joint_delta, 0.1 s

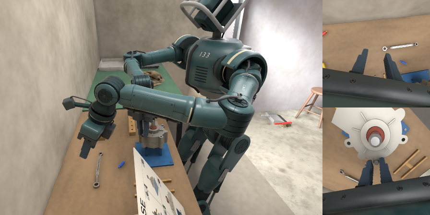R joints 86 -3 -90 81 -93 89 -133, 403 107 138, -1 1 -100, -60 80 1, 15. L joints 86 46 -76 78 -95 75 -1, 615 254 221, 35 -23 -91, -53 -85 1, 38. Torso joints 419. Base. Camera 606 782 598, -34 -83 -44, -93 37 2

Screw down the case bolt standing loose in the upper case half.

R501500499500501499472500 B500500500
